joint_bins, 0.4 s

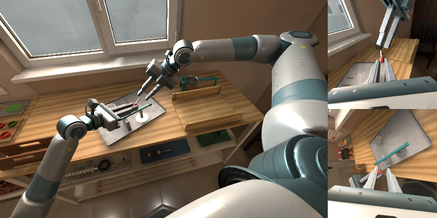R joints 97 62 -99 122 -90 47 92, 581 -192 264, 33 54 -78, -40 -66 -63, 30. L joints 34 15 -42 115 -126 57 -11, 576 -133 221, 32 -88 -34, -94 -34 0, 16. Torso joints 751. Base. Camera 123 -42 676, 60 -33 -73, -49 -87 0

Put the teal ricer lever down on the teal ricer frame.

136 90 118 101 135 171 165 60 123 144 138 145 125 137 140 0 128 128 128 128
